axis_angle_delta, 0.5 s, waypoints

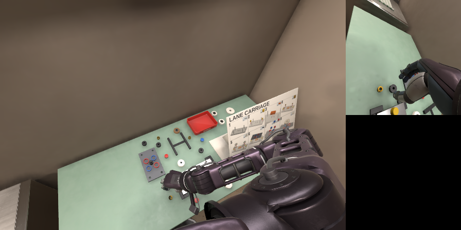R 257 -100 100, 0 0 -100, 69 73 0, 28, tips 13 19 105, 20 60 105, 5 60 105, -8 34 56, -18 33 50. Base. Camera 118 -36 758, 56 -27 -78, -44 -90 0

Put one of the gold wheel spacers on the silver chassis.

position: -1.1 1.2 -8.7; rotation: 0.03 0.00 1.00 3.5; thumb: 0.0 0.0 -0.1; index: 0.0 0.0 0.0; middle: 0.0 0.0 -0.1; ring: 0.0 0.0 0.0; little: 0.0 0.0 0.0
base: 0.0 0.0 0.0
